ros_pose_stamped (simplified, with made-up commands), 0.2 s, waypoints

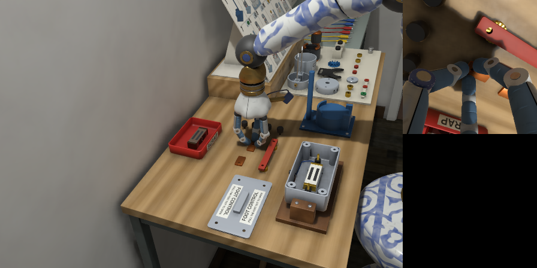R 505 -20 19, 0 0 -100, 0 100 0, 10, tips 0 -10 147, 13 5 149, -13 6 149. Base. Camera 235 748 638, 39 -71 -59, -90 -42 -10
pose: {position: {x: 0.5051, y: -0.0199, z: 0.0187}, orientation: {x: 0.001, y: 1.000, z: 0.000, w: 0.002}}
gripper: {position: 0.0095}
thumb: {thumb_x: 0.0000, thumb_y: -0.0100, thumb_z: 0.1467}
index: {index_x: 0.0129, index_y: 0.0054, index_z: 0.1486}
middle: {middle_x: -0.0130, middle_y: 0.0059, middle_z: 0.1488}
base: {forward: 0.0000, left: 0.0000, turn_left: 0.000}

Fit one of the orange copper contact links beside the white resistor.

pose: {position: {x: 0.5051, y: -0.0199, z: 0.0230}, orientation: {x: 0.001, y: 1.000, z: 0.000, w: 0.002}}
gripper: {position: 0.0000}
thumb: {thumb_x: 0.0000, thumb_y: -0.0099, thumb_z: 0.1467}
index: {index_x: 0.0057, index_y: 0.0044, index_z: 0.1460}
middle: {middle_x: -0.0055, middle_y: 0.0052, middle_z: 0.1460}
base: {forward: 0.0000, left: 0.0001, turn_left: 0.000}
